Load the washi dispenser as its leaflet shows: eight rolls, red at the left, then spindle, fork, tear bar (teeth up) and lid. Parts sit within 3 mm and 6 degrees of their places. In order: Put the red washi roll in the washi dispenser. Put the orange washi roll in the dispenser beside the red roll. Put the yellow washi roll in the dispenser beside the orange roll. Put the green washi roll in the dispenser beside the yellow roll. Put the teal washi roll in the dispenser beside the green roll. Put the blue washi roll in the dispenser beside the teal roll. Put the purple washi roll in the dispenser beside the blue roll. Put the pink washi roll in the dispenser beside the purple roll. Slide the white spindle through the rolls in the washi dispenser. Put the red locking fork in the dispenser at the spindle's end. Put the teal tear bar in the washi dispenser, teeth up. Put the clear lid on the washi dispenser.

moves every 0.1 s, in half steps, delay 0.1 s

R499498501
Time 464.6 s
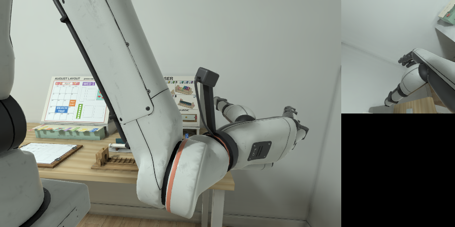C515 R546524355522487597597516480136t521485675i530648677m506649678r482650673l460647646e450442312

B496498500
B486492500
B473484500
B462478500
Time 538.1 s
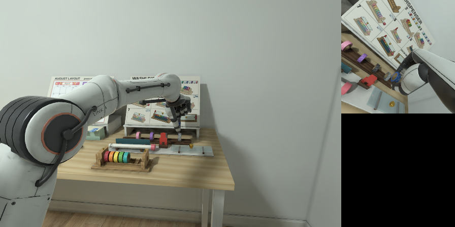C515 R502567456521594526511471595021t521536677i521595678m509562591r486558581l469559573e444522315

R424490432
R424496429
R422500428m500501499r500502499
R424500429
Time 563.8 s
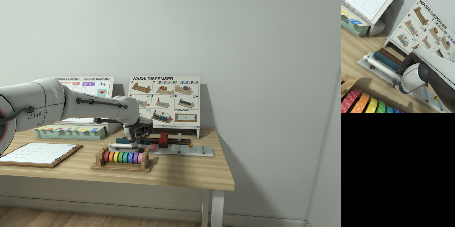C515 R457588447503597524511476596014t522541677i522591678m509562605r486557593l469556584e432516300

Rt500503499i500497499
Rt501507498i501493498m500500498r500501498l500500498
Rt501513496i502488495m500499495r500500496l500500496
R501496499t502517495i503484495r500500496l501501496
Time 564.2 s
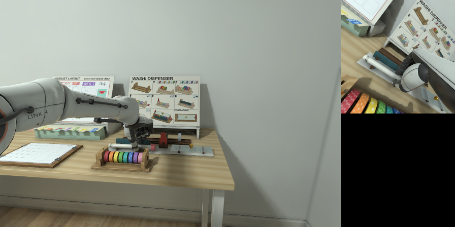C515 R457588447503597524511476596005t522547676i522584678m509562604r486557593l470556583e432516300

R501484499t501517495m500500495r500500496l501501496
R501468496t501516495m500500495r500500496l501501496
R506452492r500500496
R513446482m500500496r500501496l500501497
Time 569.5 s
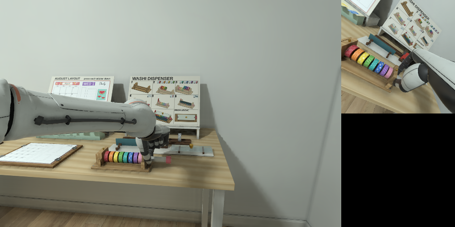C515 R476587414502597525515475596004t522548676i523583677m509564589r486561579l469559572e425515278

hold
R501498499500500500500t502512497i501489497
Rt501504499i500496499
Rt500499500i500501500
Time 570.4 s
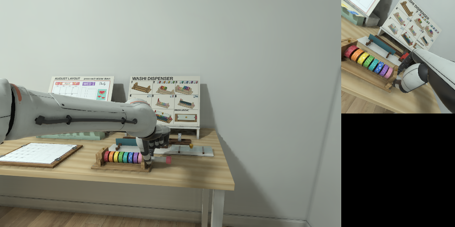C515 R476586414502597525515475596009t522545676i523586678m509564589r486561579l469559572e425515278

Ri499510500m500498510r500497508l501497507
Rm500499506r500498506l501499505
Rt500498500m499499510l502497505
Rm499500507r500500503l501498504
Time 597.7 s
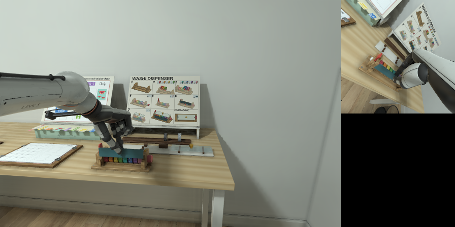C515 R448574408526596507519487597000t521557676i523576678m509564590r486560580l469559573e427516267

R500500500501500499500
R500502500501500496500
R500504500500500494500
R499504501500500494500
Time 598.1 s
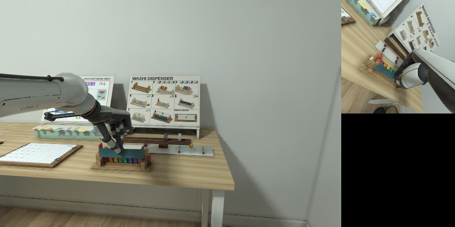C515 R448574408528596508518486597000t521557676i523576678m509564590r486560580l469559573e428516266

R499508501
R499510499
R501510499
hold
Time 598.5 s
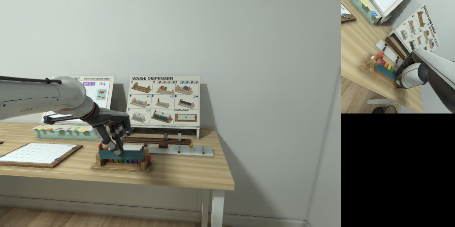C515 R447577408530595508518486597000t521557676i523576678m509564590r486560580l469559573e428516267

R500502497
R500500494501500499500
R500500494
R499500493
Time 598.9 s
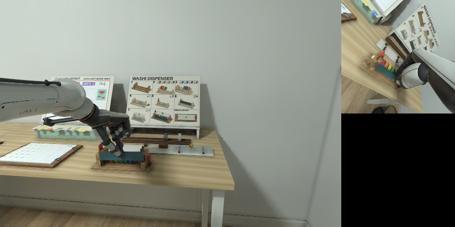C515 R447577408530595508518486597000t521557676i523576678m509564590r486560580l469559573e428516266

hold
R497502500500500503500
R497504503
R499504501500500506500
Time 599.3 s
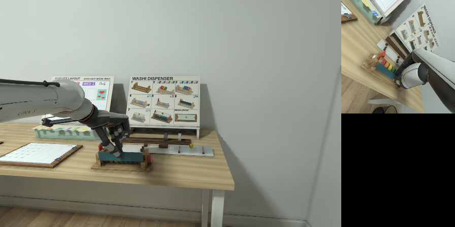C515 R447578408529595508518486597000t521557676i523576678m509564590r486560580l469559573e428516266

hold
R501500501
R503500503
R503500503500500503500
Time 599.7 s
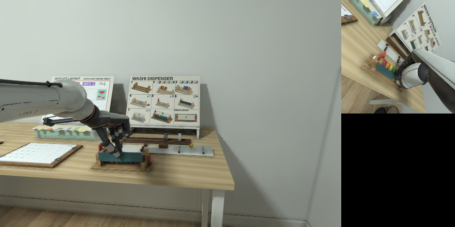C515 R447578408527596508519486597000t521557676i523576678m509564590r486560580l469559573e428516266

R501500501
R501502499
R500502497
R500500494
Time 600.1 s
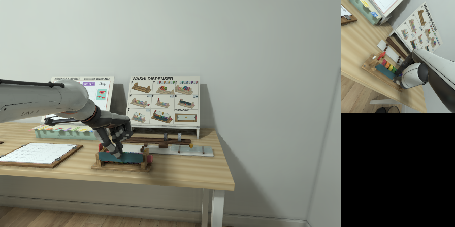C515 R447579408526596508519486597000t521557676i523576678m509564590r486560580l469559573e428516266

R501502496
R503504500501500501500
R503504500
hold
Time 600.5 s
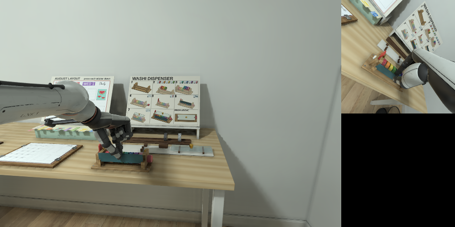C515 R447579408526596509519486597000t521557676i523576678m509564590r486560580l469559573e427516266

hold
hold
R501508501497500500500
R501516501496500501500
R501520501496500501500t503516495m500500499r500502499
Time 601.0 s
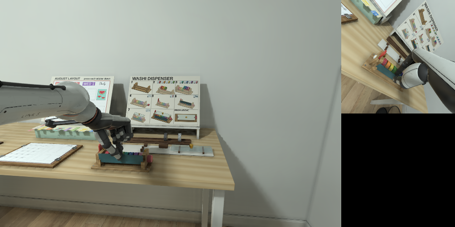C515 R447581408525596507519488597000t521557676i523576678m509564590r486560580l469559573e427516267

R501518501
R500512500499500501500
hold
hold
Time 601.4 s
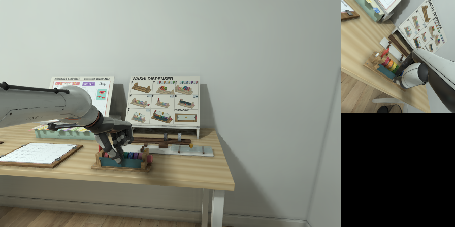C515 R447584408525597506519489598000t521557677i523576678m509564589r486561579l469559572e427516268

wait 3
Rt502512496i502488496
Rt501504499i501496499
Rt500499500i500501500
Rt500499500i500501500
Rt500498500i500502500
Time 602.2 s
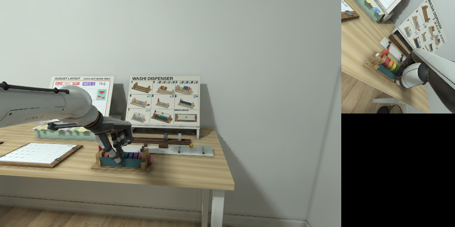C515 R447584408525597506519489598000t521555677i523576678m509564589r486561579l469559572e427516268

Rt500498500i499503500
Rt500498500i499504500
hold
Ri499505500
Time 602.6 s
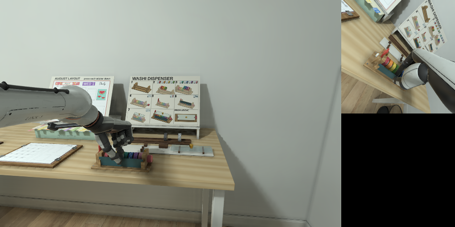C515 R447584408525597506519489598000t521553677i523577677m509564589r486561579l469559572e427516268

hold
R501498501i499505501
R501488499i499506502
R503476497
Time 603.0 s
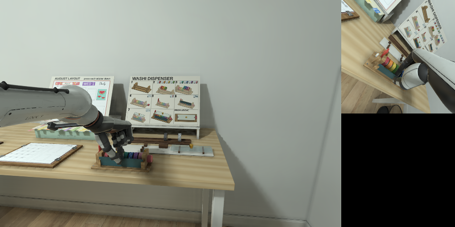C515 R447583408525597506519489598000t521553677i523580678m509564589r486561579l469559572e427516267

R514458503499500501500i499503501m500500501r500500501l500500501
R530448513i500499500m500500503r500499502l500500504
R555452527497498506500i500498500m500498510r500497508l501497507
R578464538497496508500m499498512r500498505l501498504
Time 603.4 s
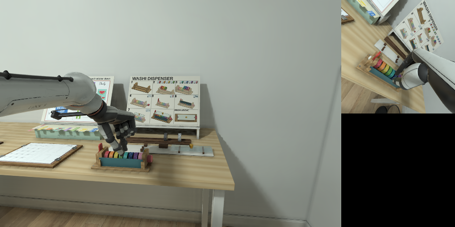C515 R453573411523597505518490598000t521553677i522582679m509564593r486560583l469559576e426516271

R589478544499496510500t500499500m499499506r500498509l501497507
R592488547500498508500m500500503r500499507l501499505
R590496546499498507500m500500503r500499507l501498504
R593498546499498507500m500500503r500500503l501500502
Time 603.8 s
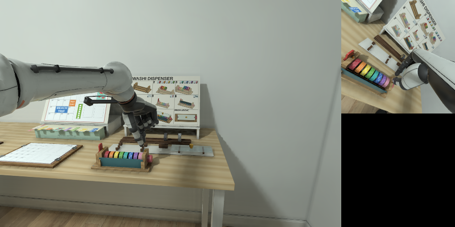C515 R473570421515599503516494599000t521552677i523581679m509562601r486558592l470556583e429515288

R590500546501498507500m500500503r500500501
R590502546501498507500m500500503l500500501
R593502546500498508500
R593504546500498508500
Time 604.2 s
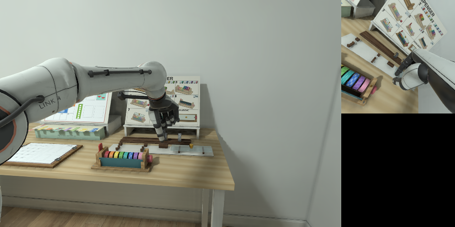C515 R493570431509600502514496599000t521552677i523581679m509562605r486558593l470555584e440518305

R590506546500498506500
R590506546500498506500
R586508544501498507500
R579512540501498507500
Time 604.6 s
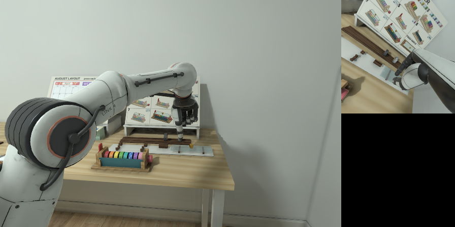C515 R512572441503600501512498599000t521552677i523581679m509562605r486558593l469555584e455528322

R555514527501498504500
R531514514501500501500
R511506506
hold
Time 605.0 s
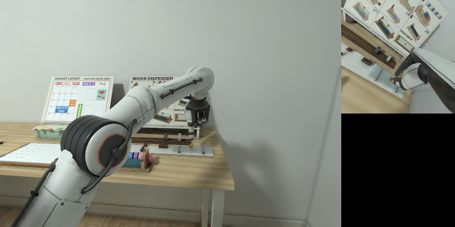C515 R521575445500600501511499599000t521552677i523581679m509562605r486558593l469555584e463536330

hold
R499498499500500500500
hold
R499498499t500498500i500503500m500500501
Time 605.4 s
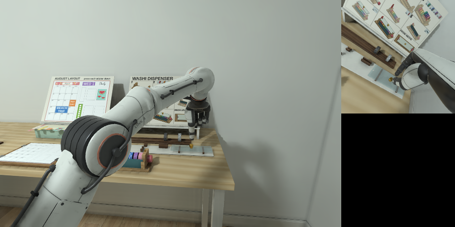C515 R521575445500600501511499599000t521552677i523581679m509562605r486558593l469555584e463536329

Rt500484503i499520503m499499515
Rt499461504i501536504m498519549
Rt500444500i505548502m496560567
Rt501451496i509545496m499580553
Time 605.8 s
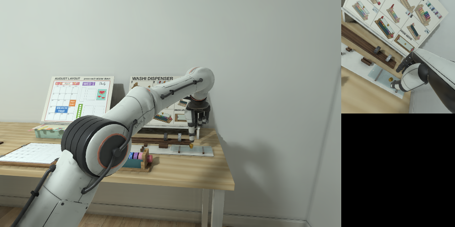C515 R521575445500600501511499599062t520516681i524617683m507580655r486558593l469555584e463536329

Rt501468494i508529495m501568522
Ri507517496m503531502
Rm503512499
hold
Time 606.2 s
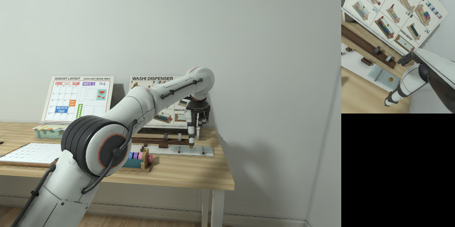C515 R521575445500600501511499599136t521484675i533647677m508646677r486558593l469555584e463536329

hold
hold
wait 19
R499508499t500508501i500494501m500496500
R499518499t500513501i500488501m500491500
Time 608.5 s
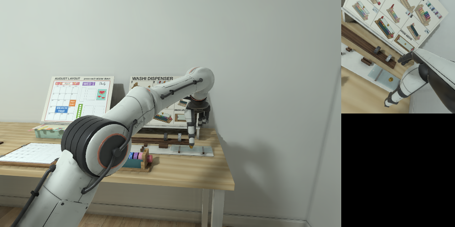C515 R521576445500600501511499599136t521486675i534647677m509648678r486558593l469555584e463536329

R499526499t500516501i500486501m500487500
R499530499t500513500i500488500m500487500
R499532499t500513500i500488500m500487500
R499532499t500514500i500489500m500487500
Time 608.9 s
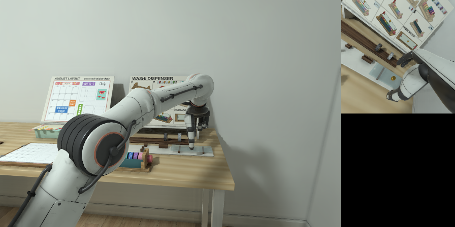C515 R521583445500600501511499599105t521504676i534630678m509632678r486558593l469555584e462535328

R497528497t500514500i500488500m500488500
R497526497t500506500i500488500m500488500
R499520499t500503500i500495500m500495500
R499516499t500503500i500496500m500495500
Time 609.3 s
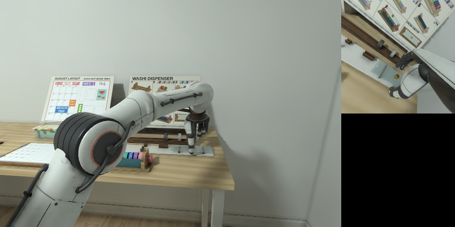C515 R520589445500600501511499599080t522516676i534616678m509618678r486558593l469555584e461534327

R499508499t500501500i500499500m500499500
Rt500506500i500496500m500497500r500500498l501501499
Rt500499500i500499500m500500501r500499501l501500500
Rt500506500i500497500m500497500r500500499l500500499
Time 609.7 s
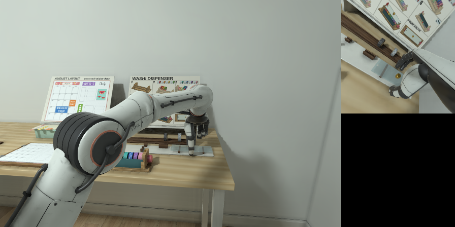C515 R520590445500600501512499599074t522519676i534613678m509616678r486557593l470556584e461534327

Rt500499500i500501500m500499500r500500501l500500501
hold
hold
R497496497
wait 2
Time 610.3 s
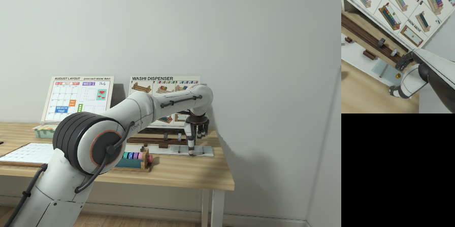C515 R520590445500600501512499599074t521519676i534614678m509615678r486557594l470556585e461534327

hold
Rt500503500i500497500m500497500
Rt500508500i500492500m500492500
Rt500512500i500488500m500488500
Rt500511500i500489500m500488500
Rt500501500i500499500m500500499
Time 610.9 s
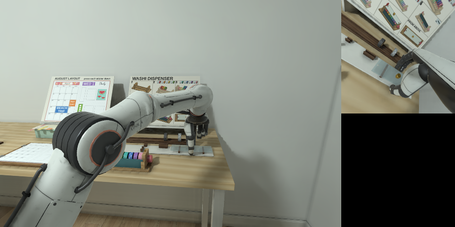C515 R520590445500600501512499599057t521527677i534605678m509606678r486557594l470556585e461534327

Rt500506499i499499499m500500499r500500497l501500497
Rt501513498i499497499m500498499r500500496
Rt501513498i499494499m500495499r500500496l501501496
R499496499t501514498i500491499m499492499r500500496l501501496
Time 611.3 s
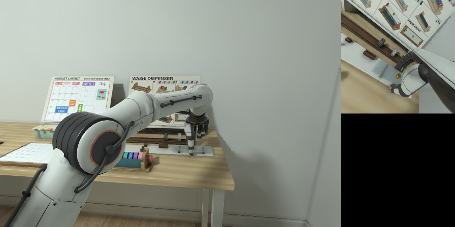C515 R520590445500600501512499599056t521529676i533606678m509606678r486557590l470556582e461534327

R499484499m499491498r500500496
R497466497t501514498i499491499r500500496l500501497
R483440491m500493498r500501496l500501497
R462424484r500501496l500501497
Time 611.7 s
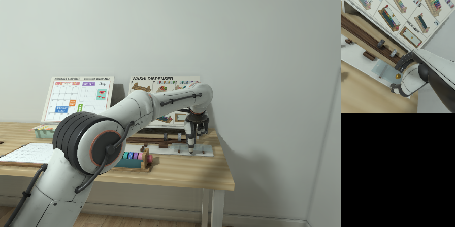C515 R520585444500600501512499599055t521528677i534605678m509605678r486557586l470557578e460533327

R438428474
R418444466r499501496l500501497
R410464463
R404476460
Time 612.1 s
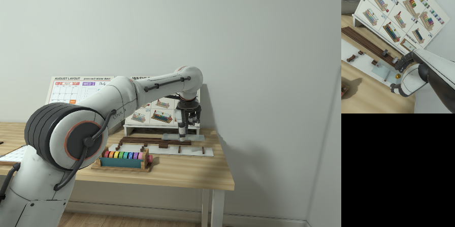C515 R505572439500600502512498599055t521528677i533604678m509605678r486558581l469559574e449524317

R404488460r500502499l500501499
R404494460
R401496457
R404496457
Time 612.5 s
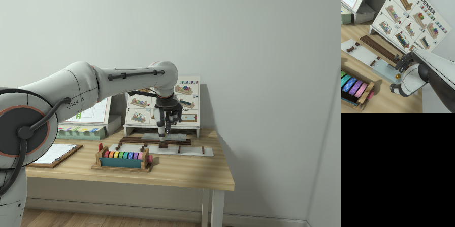C515 R484570431500600502512498599055t521528677i533604678m509605678r486560580l469560573e437517302

R404500460
R404502460
R408504462
R415508463
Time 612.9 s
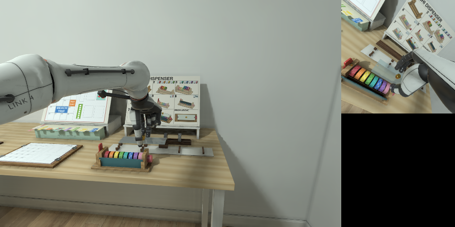C515 R462571422501600502512498599055t521528677i533604678m509605678r486560580l469560573e430515288

R439512473
R466512486
R486510494
hold
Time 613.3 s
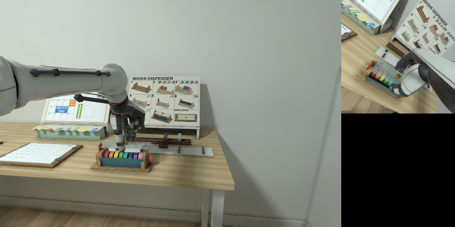C515 R451573417500600502512498599055t521528677i533604678m509605678r486560580l469560573e428515283

hold
hold
hold
hold
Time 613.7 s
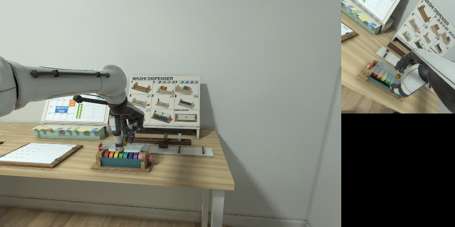C515 R450574417500600501511499599055t521528677i533604678m509605678r486560580l469560573e428515283

R501498499
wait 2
R499502501
R496506501
R493508501
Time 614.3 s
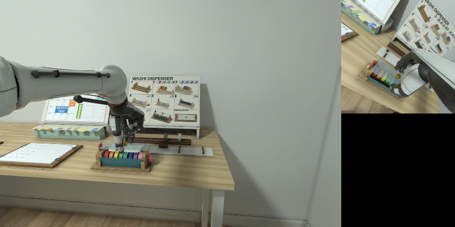C515 R450574418500600501512499599055t521528677i533604678m509605678r486560580l469560573e428515283

R494506500499500499500
R497504500
R499504501
hold
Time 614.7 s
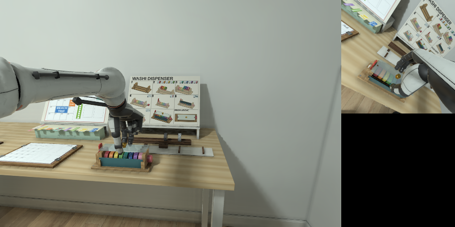C515 R449576418500600500512500599055t521528677i533604678m509605678r486560580l469560573e428515284

R499500499
R499500496
hold
R500500497
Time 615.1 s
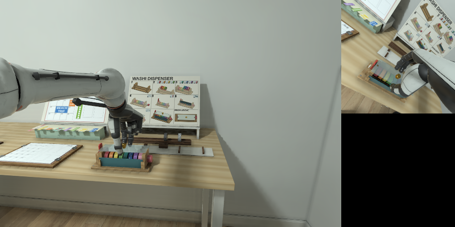C515 R449576418500600500512500599055t521528677i533604678m509605678r486560580l469560573e428515283

R500502497
R500502500
hold
hold
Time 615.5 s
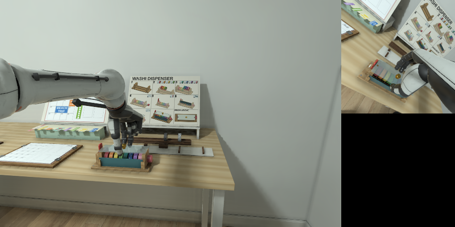C515 R449577418500600500512500599055t521528677i533604678m509605678r486560580l469560573e428515283

R501500499
hold
Rt500515497i500492499m500494499r499501499
hold
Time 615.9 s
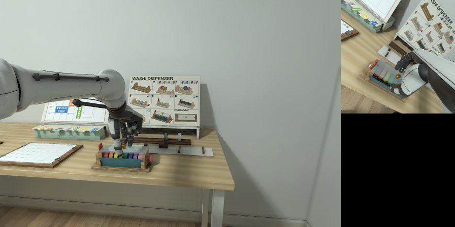C515 R449577418500600500512500599055t522528677i533604678m509605678r486560580l469560573e428515283

R501502499500500503500
R500506497
hold
R500500500
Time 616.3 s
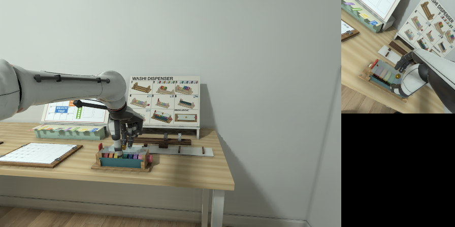C515 R449578418499600500512500599055t521528676i534605678m509605678r485561579l469560573e428515283

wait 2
Rt500511498i499494499m500495499
Rt500504500i500498500m500498500
Rt500499500i500501500m500501500
Rt500499500i500502500
Rt500499500i500502500m500502500
Rt500498500i500503500m500503500
Rt500495500i500506500m500506500r500499502l500499502
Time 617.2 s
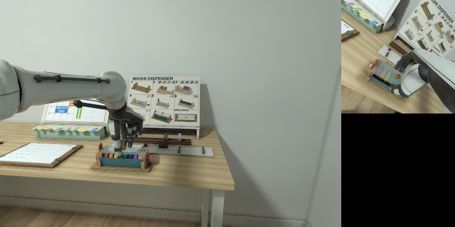C515 R449578418499600500512500599060t521525677i534607678m509607678r485561579l469560573e428515284

Rt500489500i500511500m500510500l500500504
Rm500509500r500497508l500498505
Rr500498506l502497508
Rr500499504
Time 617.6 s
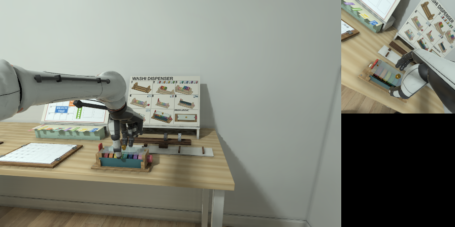C515 R449578418499600500512500599081t521515677i534617679m509617678r486558586l469557578e428515284

Rr500500503l501499503
R500496497r500500503l500500503
R501484499
R501468499r500500503
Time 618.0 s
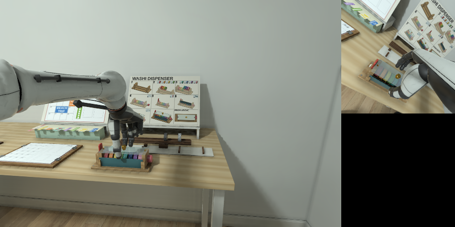C515 R449577418499600500512500599082t521514677i534618678m509618678r486558590l469556583e428515283

R503442497501500499500r500500503l501499501
R506418494506500497500
R511404486513500493500r500499502
R517404477520502489500
